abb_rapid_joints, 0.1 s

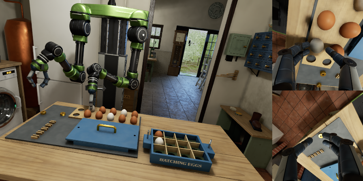R joints 5 1 136 -22 -93 -161, 467 -304 180, 11 -8 -99, -82 56 -14, 25, tips 0 -22 145, 12 20 146, -12 20 146. L joints -45 -4 120 -37 -91 -129, 400 4 64, 6 2 -100, 96 26 7, 42, tips 0 30 146, 12 -29 146, -12 -29 147. Torso joints 599. Base. Camera 1275 336 501, -95 -6 -32, -10 99 12
T_ROB_R: MoveAbsJ [4.8,0.7,136.4,-21.6,-92.8,-160.5], vmax, fine, tool0;
T_ROB_R: g_MoveTo 25.2;
T_ROB_R: Set_thumb [0.0,-21.8,145.2];
T_ROB_R: Set_index [11.5,20.5,146.4];
T_ROB_R: Set_middle [-11.5,20.5,146.4];
T_ROB_L: MoveAbsJ [-45.3,-3.9,120.4,-37.0,-90.6,-128.9], vmax, fine, tool0;
T_ROB_L: g_MoveTo 41.7;
T_ROB_L: Set_thumb [0.0,29.9,145.7];
T_ROB_L: Set_index [11.5,-28.9,146.3];
T_ROB_L: Set_middle [-11.5,-28.9,146.9];
Set_torso [598.7];
Set_base [0.0,0.0,0.0];

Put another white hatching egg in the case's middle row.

T_ROB_R: g_MoveTo 25.3;
T_ROB_R: Set_thumb [0.0,-22.1,145.3];
T_ROB_R: Set_index [11.5,20.5,146.1];
T_ROB_R: Set_middle [-11.5,20.5,146.1];
T_ROB_L: MoveAbsJ [-45.3,-4.2,119.9,-37.0,-90.0,-128.4], vmax, fine, tool0;
T_ROB_L: g_MoveTo 41.5;
T_ROB_L: Set_thumb [0.0,30.0,145.6];
T_ROB_L: Set_index [11.5,-29.0,146.3];
T_ROB_L: Set_middle [-11.5,-29.4,146.8];
Set_base [0.1,0.2,0.0];
